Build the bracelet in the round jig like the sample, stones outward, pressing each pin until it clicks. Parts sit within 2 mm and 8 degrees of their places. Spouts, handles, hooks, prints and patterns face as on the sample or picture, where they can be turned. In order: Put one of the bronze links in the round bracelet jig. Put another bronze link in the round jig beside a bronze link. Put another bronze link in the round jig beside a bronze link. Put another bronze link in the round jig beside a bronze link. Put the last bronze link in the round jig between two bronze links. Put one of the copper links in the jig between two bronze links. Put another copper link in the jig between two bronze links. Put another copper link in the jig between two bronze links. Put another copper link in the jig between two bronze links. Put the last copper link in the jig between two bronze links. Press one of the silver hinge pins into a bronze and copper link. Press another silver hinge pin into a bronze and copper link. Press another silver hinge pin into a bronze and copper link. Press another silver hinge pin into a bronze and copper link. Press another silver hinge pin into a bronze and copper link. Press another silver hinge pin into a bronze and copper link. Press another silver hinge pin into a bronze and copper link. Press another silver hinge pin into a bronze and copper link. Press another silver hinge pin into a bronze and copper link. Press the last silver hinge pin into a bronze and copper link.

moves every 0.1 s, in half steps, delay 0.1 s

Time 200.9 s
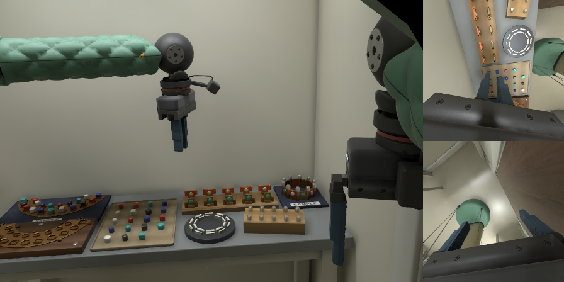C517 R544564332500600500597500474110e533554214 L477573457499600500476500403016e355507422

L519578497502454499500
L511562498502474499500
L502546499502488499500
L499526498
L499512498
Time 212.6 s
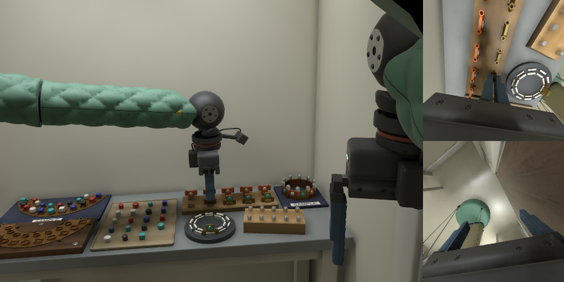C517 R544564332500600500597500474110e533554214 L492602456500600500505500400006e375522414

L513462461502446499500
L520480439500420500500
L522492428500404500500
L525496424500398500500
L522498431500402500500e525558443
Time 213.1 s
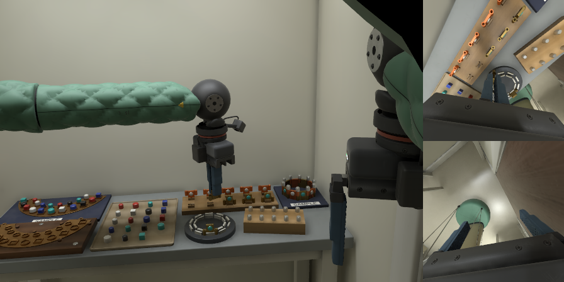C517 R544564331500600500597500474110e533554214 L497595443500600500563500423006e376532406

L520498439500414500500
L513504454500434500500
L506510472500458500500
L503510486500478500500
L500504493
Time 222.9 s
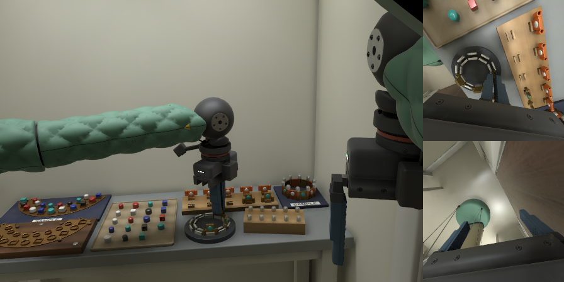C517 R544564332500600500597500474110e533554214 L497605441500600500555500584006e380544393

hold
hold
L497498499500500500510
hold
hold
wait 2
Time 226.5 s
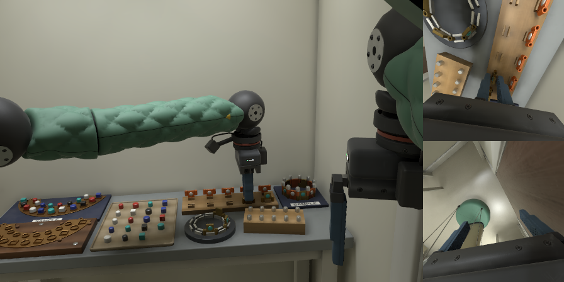C517 R544564332500600500597500474110e533554214 L515604457500600500495500600016e406538392

L497496499502500499484
hold
L496496498500500500500
hold
hold
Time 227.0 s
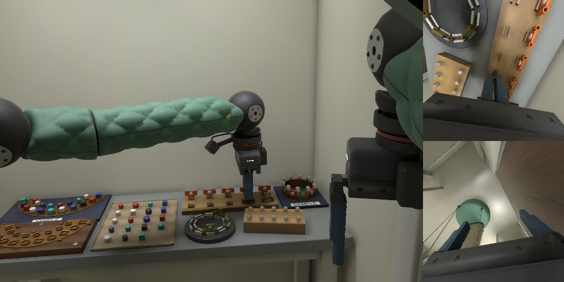C517 R544564332500600500597500474110e533554214 L515604457500600500495500600006e406538392

hold
L497488499
L497478499500502500500
L495464496500508500500
L488456493500520500500
L478462488500544500500
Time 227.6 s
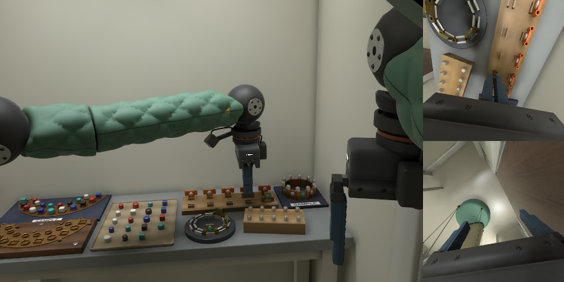C517 R544564332500600500597500474110e533554214 L515600456500600500499500600005e405537393

L469472485500570500500
L461486480500588500500
L456494476500598500500
L458498475500600500500e450486526
L456496476498604501500e451482527
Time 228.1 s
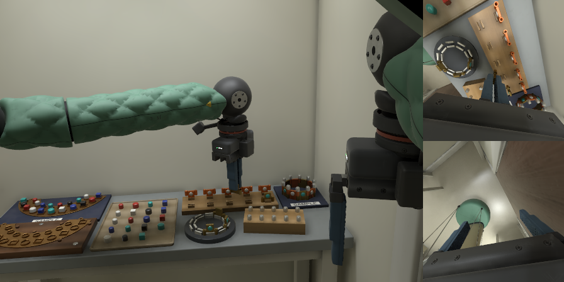C517 R544564332500600500597500474110e533554214 L505595451500600501572499570005e388535401

L458496475498602501500
L455498475500602500500
L456498476500600500500
L456498476498602501500
L456496476498602501500
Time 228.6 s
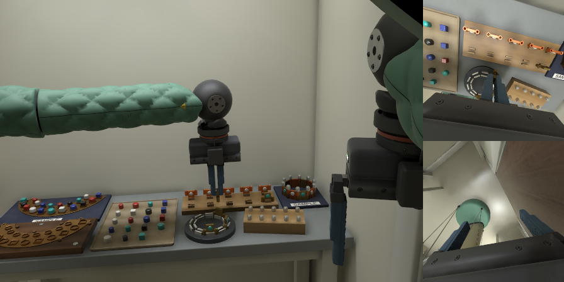C517 R544564332500600500597500474110e533554214 L495596446500600501600500494005e376530407

L459496477499596498500
L464498481499582498500
L470500484500568500500
L480504487500548500500
L487506492500528500500
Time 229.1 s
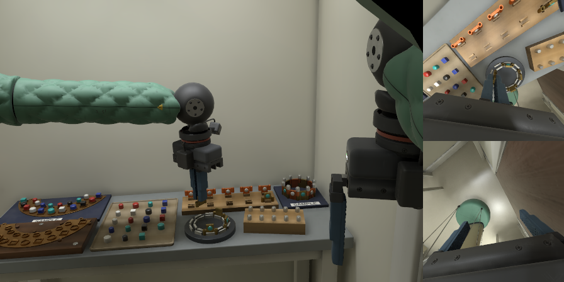C517 R544564332500600500597500474110e533554214 L486596441500600501569500428005e364522414

L492508495498514501500
L496504498
hold
hold
L497496499
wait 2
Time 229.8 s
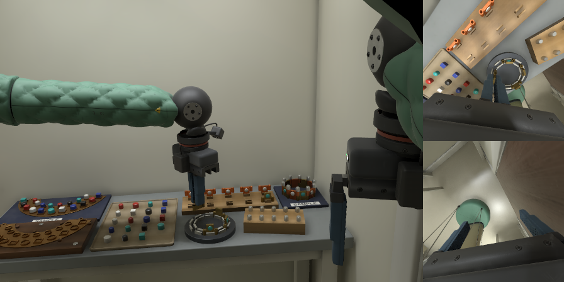C517 R544564332500600500597500474110e533554214 L485598440500600500562500422005e363521414

L499498498
L500502500
L497510499
L497516499
L497520499
L499520498
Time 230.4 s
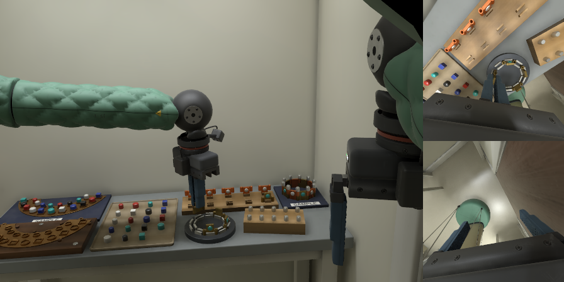C517 R544564332500600500597500474110e533554214 L485600440500600500562500422005e364522414

L497516499
L499510498
L499504498
hold
L497498499
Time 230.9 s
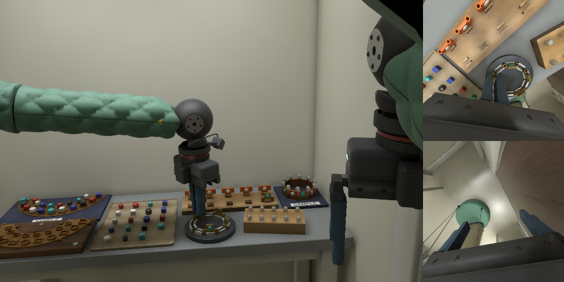C517 R544564332500600500597500474110e533554214 L486604440500600500562500422005e365523413

L497498499
hold
hold
L497498499502498499510
hold
L497498499500500500500
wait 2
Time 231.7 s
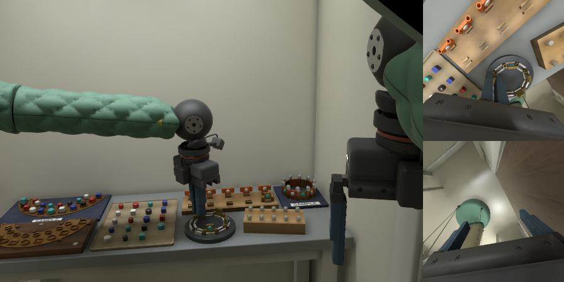C517 R544564332500600500597500474110e533554214 L485604440500600500563500422005e365524413

hold
hold
hold
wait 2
L499488498
L500478500
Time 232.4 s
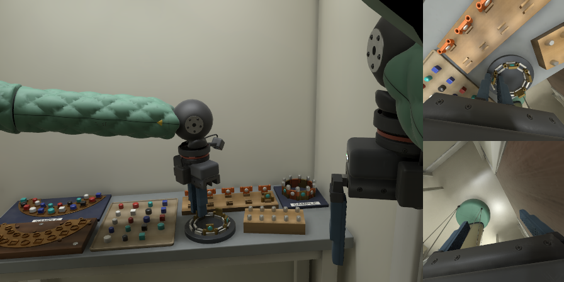C517 R544564332500600500597500474110e533554214 L485604440500600500563500422015e365523413

L512468504500506500500
L527466509500514500500
L554472520500524500500
L576486529500534500500
L592492535502540499500
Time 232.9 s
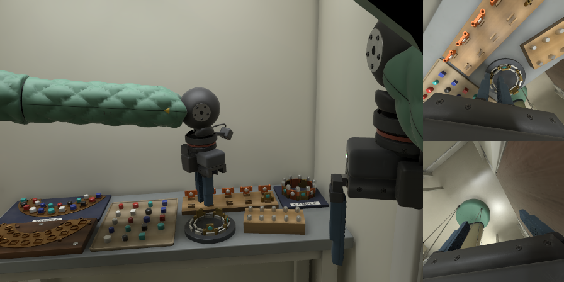C517 R544564332500600500597500474110e533554214 L491598443500600500555500417015e370520415

L596496538502542499500
L593494537502542499500
L591496534500542500500
L577496531502536499500
L561498524502528499500
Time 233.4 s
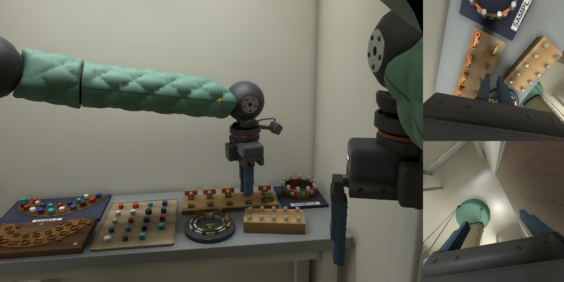C517 R544564332500600500597500474110e533554214 L516598453500600500521500402015e399512416

L541500519502520499500
L524502508502512499500
L509504503
L503502501
L497500499500500500500
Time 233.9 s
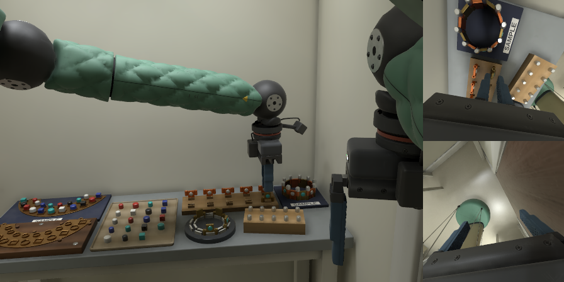C517 R544564332500600500597500474110e533554214 L527599457500600500505500400015e413509413

hold
hold
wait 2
L496502498
L496508498
L496514498
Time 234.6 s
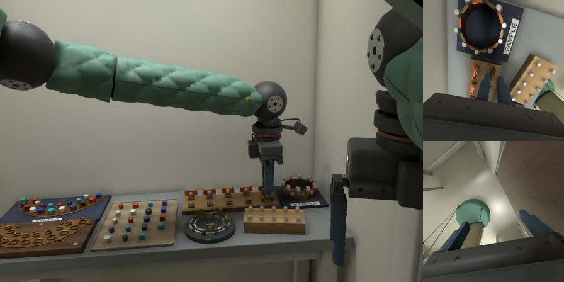C517 R544564332500600500597500474110e533554214 L527600457500600500505500400015e413509413

L499518498
L497514499
L497506499
L497500499
hold
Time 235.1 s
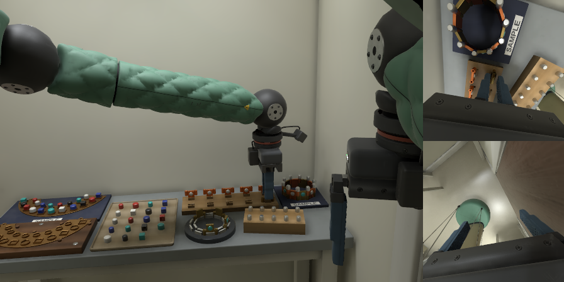C517 R544564332500600500597500474110e533554214 L527604458500600500505500400015e415511411

hold
L497494499500500500484
hold
hold
hold
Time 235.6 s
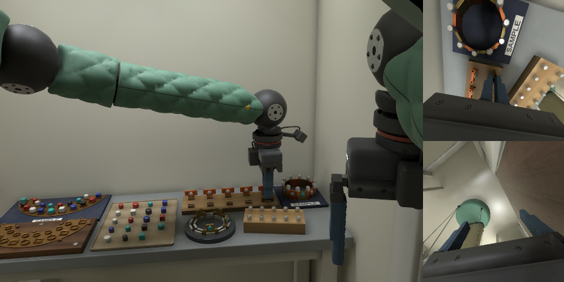C517 R544564332500600500597500474110e533554214 L527604458500600500505500400006e415511411

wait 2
L496488498
L496478498
L492462495499504498500e498496504
L485454488499510498500
L463462476500526500500
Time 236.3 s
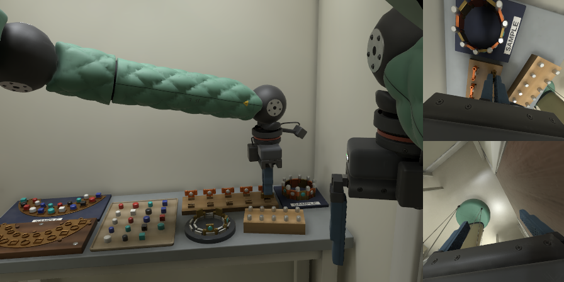C517 R544564332500600500597500474110e533554214 L526599457500600500503500400006e411510413

L441474464500544500500
L422488453500560500500
L411494444498570501500
L407498441498574501500
L407498441498574501500
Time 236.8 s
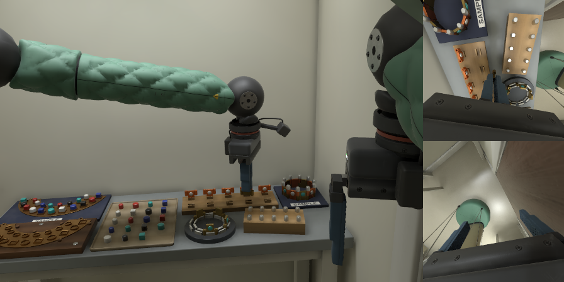C517 R544564332500600500597500474110e533554214 L509595446500600501457501410006e386508421

L407500441498574501500
L410498442498572501500
L420500450498564501500
L434502457500552500500
L453506471500536500500
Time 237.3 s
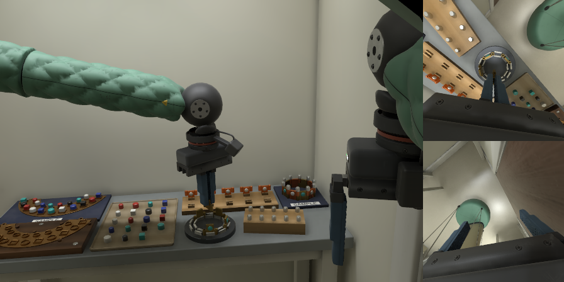C517 R544564331500600500597500474110e533554214 L489595433500600501415501447006e368505424

L472508483498522501500
L487508492498512501500
L493504497
hold
hold
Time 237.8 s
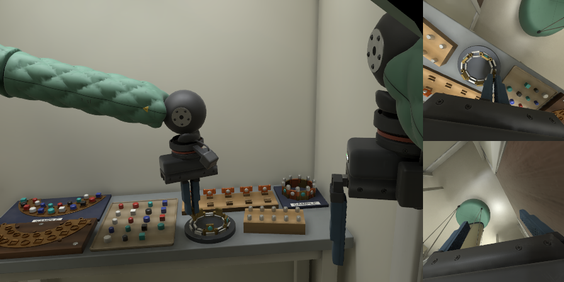C517 R544564332500600500597500474110e533554214 L482598429500600500406500465006e362504425

hold
hold
L499498498
hold
hold
hold
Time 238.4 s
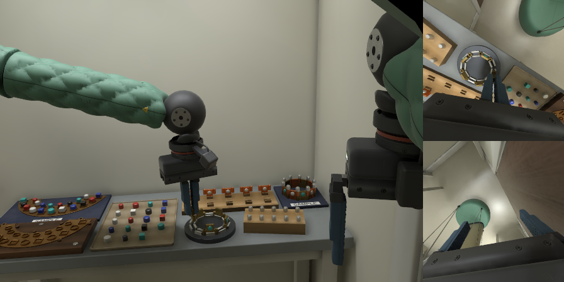C517 R544564332500600500597500474110e533554214 L482598429500600500406500465006e362504425

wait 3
L497498499
L497502499
L497508499
L498516497
L498520497
L498520497
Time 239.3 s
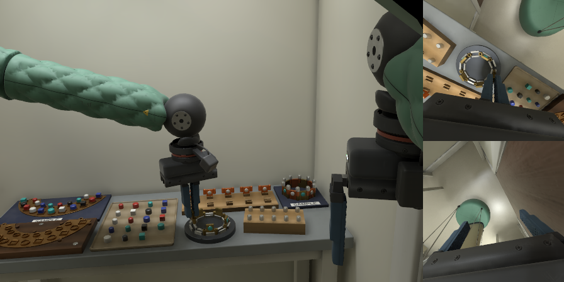C517 R544564332500600500597500474110e533554214 L482600429500600500406500465006e363505424

L497516499
L497512499
hold
L499502498
L499498498
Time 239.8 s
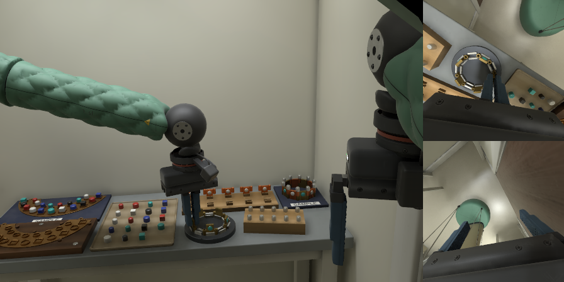C517 R544564332500600500597500474110e533554214 L482604429500600500406500465006e363507423

hold
hold
hold
L499498498500500500510
hold
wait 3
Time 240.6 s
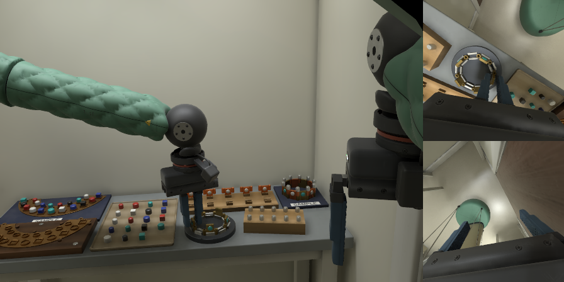C517 R544564332500600500597500474110e533554214 L483605429500600500406500465015e364507423

hold
L496488498
L497476502500496500500
L496466517502482499500
L494466535500464500500
L492476565500436500500
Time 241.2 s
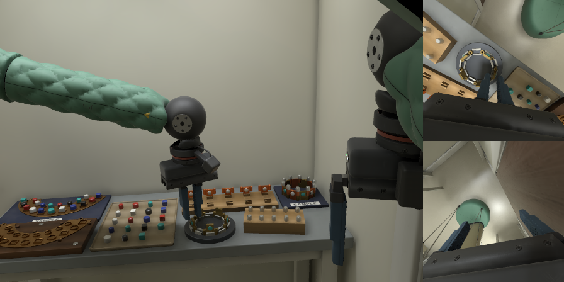C517 R544564332500600500597500474110e533554214 L482599433500600500412500453015e362505424

L492488586500414500500
L490496602502398499500
L491496604502396499500e516526487
L491498592502410499500
L493498576500424500500
